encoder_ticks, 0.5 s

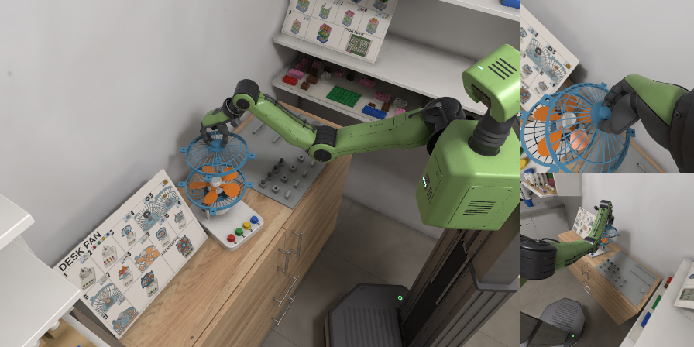R joints 58 10 72 -96 10, 701 -258 1106, -3 2 -100, 96 -28 -4, 28, tips 15 25 125, 23 68 125, 6 67 125, -10 42 56. Torso joints 756. Base. Camera 525 708 2041, 3 -67 -74, -100 -5 1
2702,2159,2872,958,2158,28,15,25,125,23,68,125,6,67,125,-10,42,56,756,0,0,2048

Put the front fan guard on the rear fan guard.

2643,2100,2898,1027,2097,13,16,41,121,23,63,124,6,61,123,-10,42,56,756,0,0,2048
